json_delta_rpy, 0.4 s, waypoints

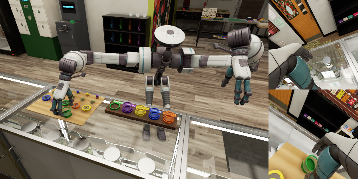R 718 -689 61, -1 0 -100, 94 -33 -1, 74, tips 22 11 153, 30 106 155, 6 104 154. L 832 173 264, 0 0 -100, -100 0 0, 119, tips 21 14 152, 30 -130 154, 6 -130 154. Base. Camera 1462 -301 678, -84 2 -54, 1 100 2

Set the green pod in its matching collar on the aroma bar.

{"right": {"position": {"x": -0.4, "y": 0.3, "z": -13.3}, "rotation": {"roll": 0.5, "pitch": 0.1, "yaw": 0.2}, "grip": 0.51, "thumb": {"thumb_x": 0.1, "thumb_y": 6.3, "thumb_z": 0.0}, "index": {"index_x": 0.0, "index_y": -7.6, "index_z": 0.0}, "middle": {"middle_x": 0.1, "middle_y": -8.2, "middle_z": 0.0}}, "left": {"position": {"x": 0.2, "y": -0.7, "z": 0.1}, "rotation": {"roll": 0.1, "pitch": 0.0, "yaw": 0.0}}, "base": {"forward": 0.1, "left": -0.3, "turn_left": 0.0}}
